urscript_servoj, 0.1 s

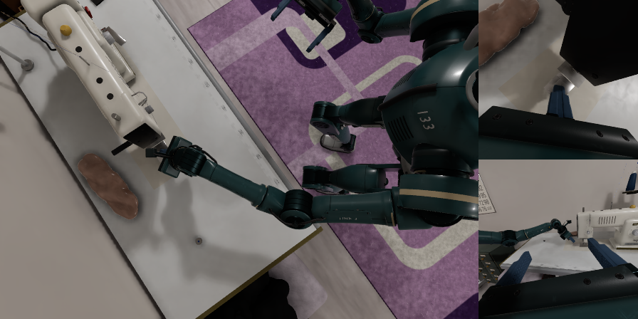R joints 12 22 13 133 -95 72 -32, 416 -147 261, 51 85 -7, 86 -51 10, 110. L joints 60 14 -36 49 -145 62 4, 733 192 38, 59 -13 -80, -22 -98 0, 0. Torso joints 296. Camera 483 291 960, 1 -13 -99, -98 -17 1
servoj([0.2096, 0.3815, 0.2216, 2.3288, -1.6610, 1.2494, -0.5547]) # right
rq_move(0) # right
servoj([1.0436, 0.2372, -0.6221, 0.8553, -2.5277, 1.0845, 0.0655]) # left
rq_move(255) # left
set_torso([0.296])

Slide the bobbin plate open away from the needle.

servoj([1.1021, 0.1632, -0.6293, 0.6536, -2.5152, 0.9846, 0.0026]) # left
